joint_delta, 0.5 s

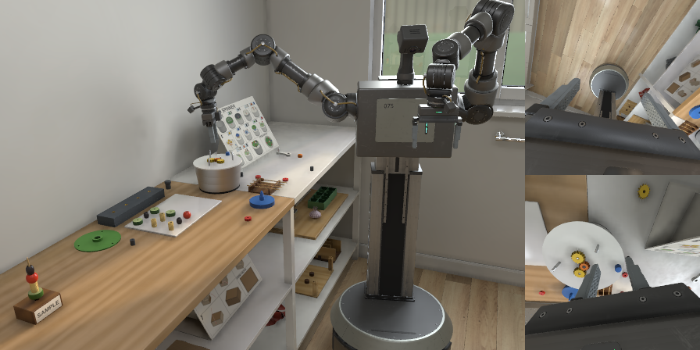R joints 25 133 -80 83 -51 48 -34, 32 -776 191, 0 10 -100, -100 -6 0, 45. L joints 154 -1 -138 105 -26 52 -162, 454 56 300, 0 0 -100, 0 -100 0, 110. Torso joints 726. Base. Camera 1943 -207 743, -92 -18 -34, -17 98 -4

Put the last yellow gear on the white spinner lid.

R427461423415589571258500 B500500500
